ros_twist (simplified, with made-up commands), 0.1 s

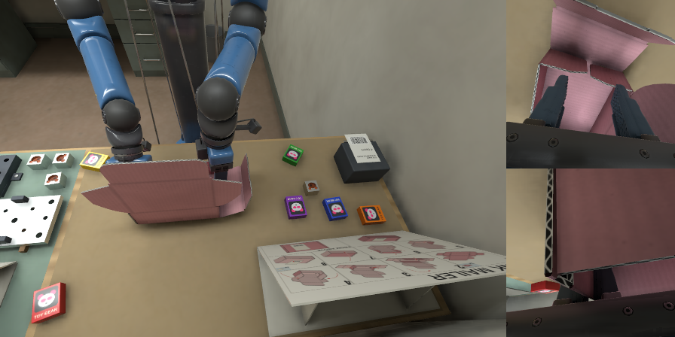R 488 -111 36, 62 0 -79, 0 100 0, 12. L 461 101 115, 6 -5 -100, 99 17 5, 55. Base. Camera 790 111 623, -55 14 -83, 12 99 8

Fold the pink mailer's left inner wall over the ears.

right_twist: {linear: {x: 0.000, y: 0.000, z: 0.000}, angular: {x: 0.00, y: 0.00, z: 0.00}}
right_gripper: {position: 0.000}
left_twist: {linear: {x: 0.016, y: 0.076, z: 0.074}, angular: {x: -0.39, y: -0.42, z: 1.12}}
left_gripper: {position: 0.060}
cmd_vel: {linear: {x: 0.000, y: 0.000}, angular: {z: 0.00}}
